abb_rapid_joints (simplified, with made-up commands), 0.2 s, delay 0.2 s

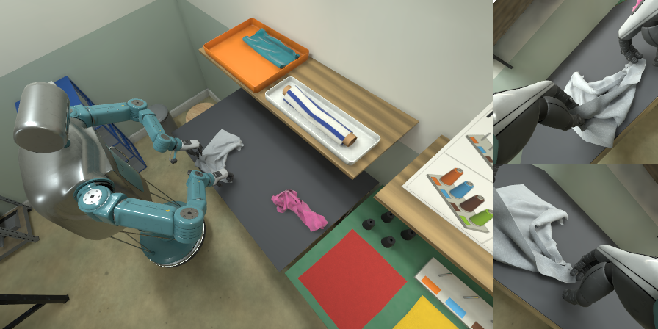R joints 87 53 -119 116 18 -56 97, 470 -233 24, 3 0 -100, 100 1 3, 30, tips 15 24 124, 21 69 125, 4 70 125. L joints 67 11 -89 105 19 -91 87, 448 -35 73, 6 -1 -100, -99 9 -6, 0, tips 14 -43 124, 22 -54 126, 4 -48 126. Torso joints 298. Base. Camera 367 -798 1073, 21 47 -86, 79 -59 -13
T_ROB_R: MoveAbsJ [86.8,52.9,-119.5,116.5,18.4,-55.9,97.3], v10, fine, tool0;
T_ROB_R: g_MoveTo 29.9;
T_ROB_R: Set_thumb [14.9,24.5,124.3];
T_ROB_R: Set_index [21.0,69.2,125.0];
T_ROB_R: Set_middle [3.7,69.5,125.3];
T_ROB_L: MoveAbsJ [66.8,11.1,-89.3,105.5,19.2,-90.9,87.1], v10, fine, tool0;
T_ROB_L: g_MoveTo 0.0;
T_ROB_L: Set_thumb [13.9,-42.9,124.4];
T_ROB_L: Set_index [21.7,-53.7,126.4];
T_ROB_L: Set_middle [3.7,-47.9,125.8];
Set_torso [298.4];
Set_base [0.0,0.0,0.0];

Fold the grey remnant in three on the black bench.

T_ROB_R: MoveAbsJ [86.5,51.7,-119.4,115.1,19.9,-56.0,97.0], v30, fine, tool0;
T_ROB_R: g_MoveTo 30.1;
T_ROB_R: Set_thumb [14.9,24.2,124.3];
T_ROB_R: Set_index [21.0,69.3,125.0];
T_ROB_R: Set_middle [3.8,69.6,125.3];
T_ROB_L: MoveAbsJ [68.7,10.4,-88.1,106.4,21.4,-92.9,86.7], v60, fine, tool0;
T_ROB_L: Set_thumb [19.9,-78.9,104.6];
T_ROB_L: Set_index [18.8,-27.3,113.1];
T_ROB_L: Set_middle [5.2,-35.3,118.2];
